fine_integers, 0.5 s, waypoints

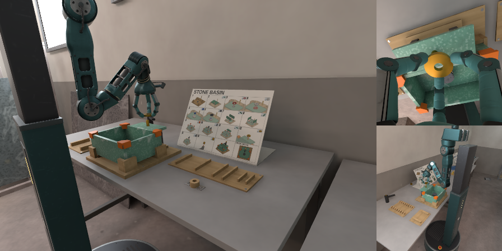R 310 14 181, 0 -1 -100, -65 -76 1, 41, tips 0 -29 151, 25 14 151, -25 14 152. Base. Camera -208 -868 383, 63 73 -26, 74 -66 -7
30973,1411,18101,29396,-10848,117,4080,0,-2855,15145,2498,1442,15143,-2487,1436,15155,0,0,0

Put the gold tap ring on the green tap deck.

30928,2508,17124,29741,-10370,77,2610,0,-1996,14833,1399,743,14743,-1386,635,14655,22,0,2
